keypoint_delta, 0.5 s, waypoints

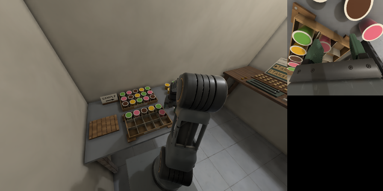R 199 566 454, 0 100 1, 90 1 -43, 64. Camera 662, 0 70 72, 100 0 0

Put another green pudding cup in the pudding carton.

R645512549501499500501499500
